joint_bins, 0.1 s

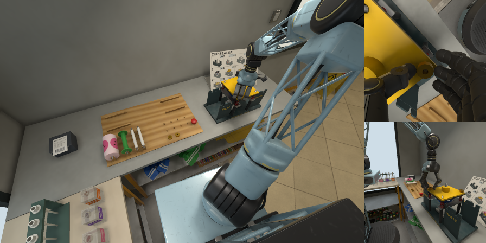R joints 61 33 30 105 -22 48 -159, 562 -398 226, -1 0 -100, -76 65 1, 30, tips 0 -28 176, 30 26 178, 0 26 178, -30 26 178. Torso joints 545. Base. Head -19 53. Camera 10 179 888, 57 -20 -80, -33 -94 0

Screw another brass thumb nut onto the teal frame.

128 128 128 128 128 128 128 19 128 131 128 128 130 128 128 130 128 128 130 128 128 128 128 128 128 128
